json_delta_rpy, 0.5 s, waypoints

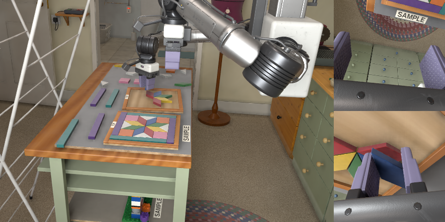R 517 -43 924, 0 0 -100, 71 -70 0, 32. L 419 368 1156, 0 0 -100, 0 -100 0, 94. Base. Camera 431 1311 1419, 0 -91 -41, -100 -2 5

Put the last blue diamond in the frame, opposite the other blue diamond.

{"right": {"position": {"x": -1.4, "y": 86.1, "z": -15.9}, "rotation": {"roll": 0.1, "pitch": -0.4, "yaw": 1.3}, "grip": 0.33}, "left": {"position": {"x": 0.0, "y": 0.4, "z": -0.2}}}
